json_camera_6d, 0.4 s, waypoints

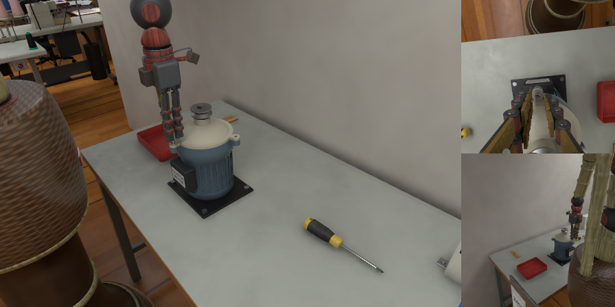R -148 -59 801, 4 83 55, -57 -44 70, 19. Base. Camera 623, -5 -83 -55
{"arm": {"position": [-0.148, -0.059, 0.801], "rotation": [-0.821, 0.342, -0.457, -0.569, -0.435, 0.698], "gripper": 0.019}, "base": [0.000, 0.000, 0.000]}

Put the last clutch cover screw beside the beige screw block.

{"arm": {"position": [-0.147, -0.045, 0.810], "rotation": [-0.821, 0.342, -0.456, -0.569, -0.435, 0.698], "gripper": 0.019}, "base": [0.000, 0.000, 0.000]}
